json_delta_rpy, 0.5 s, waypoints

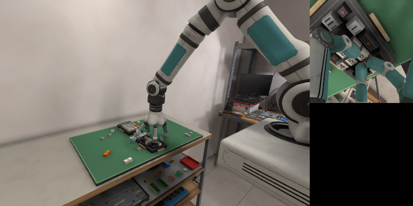R 513 165 38, 0 0 -100, -100 -3 0, 18, tips 0 -17 133, 101 -33 138, 10 14 133, -10 13 133, -102 -33 138. Base. Camera -27 583 415, 76 -58 -27, -60 -80 4

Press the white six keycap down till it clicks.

{"arm": {"position": {"x": -15.8, "y": -1.3, "z": 4.3}, "rotation": {"roll": -0.6, "pitch": 6.6, "yaw": 0.0}, "grip": 0.14, "thumb": {"thumb_x": 0.0, "thumb_y": -2.2, "thumb_z": -0.1}, "index": {"index_x": 10.1, "index_y": -3.4, "index_z": -7.6}, "middle": {"middle_x": 0.8, "middle_y": 1.7, "middle_z": 0.0}, "ring": {"ring_x": -0.9, "ring_y": 1.1, "ring_z": 0.0}, "little": {"little_x": -9.5, "little_y": -3.4, "little_z": -7.6}}}
